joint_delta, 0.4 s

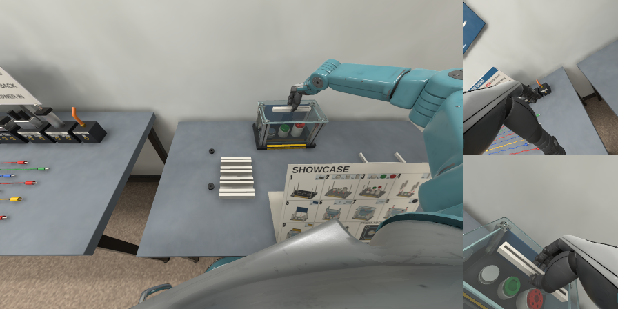R joints 95 61 -105 72 69 -44 45, 603 -492 968, 2 2 -100, 94 -35 2, 12, tips 16 31 124, 25 57 126, 7 59 125. L joints 67 70 -18 118 77 -105 34, 424 377 1212, 0 0 -100, -100 0 0, 96, tips 15 12 123, 21 -106 124, 4 -106 125. Torso joints 342. Base. Head -20 52. Camera 128 -26 1391, 58 -21 -79, -34 -94 0

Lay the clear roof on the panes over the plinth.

R492498500496497508503488t503523492i496486495m499491496 L499501501500501501500500 B500500500
